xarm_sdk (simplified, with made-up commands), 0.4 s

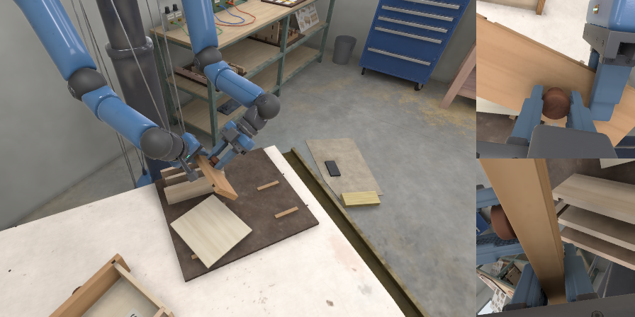R 426 93 914, -39 55 -74, 7 -79 -61, 22. L 479 124 926, 7 -78 -62, -95 -24 20, 30. Base. Camera 1039 -53 1511, -65 29 -70, 41 91 0
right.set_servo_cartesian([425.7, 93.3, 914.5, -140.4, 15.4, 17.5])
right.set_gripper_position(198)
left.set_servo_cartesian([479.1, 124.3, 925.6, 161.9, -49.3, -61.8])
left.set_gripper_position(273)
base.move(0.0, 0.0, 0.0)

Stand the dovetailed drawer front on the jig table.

right.set_servo_cartesian([424.9, 93.6, 914.8, -140.2, 15.4, 17.7])
right.set_gripper_position(1)
left.set_servo_cartesian([478.7, 123.7, 925.4, 218.6, -37.6, -137.1])
left.set_gripper_position(221)
